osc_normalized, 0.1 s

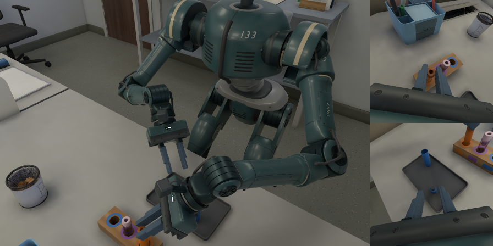R 457 55 813, 40 64 -66, 85 -52 1, 33. L 658 124 841, 55 -53 -64, -69 -73 1, 18. Base. Camera 866 394 1377, -63 -48 -61, -60 80 0

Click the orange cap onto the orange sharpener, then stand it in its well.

[0.000, 0.000, 0.000, 0.000, 0.000, 0.000, 0.39, 0.000, 0.000, -0.013, 0.000, 0.000, 0.000, 1.00, 0.000, 0.000, 0.000]
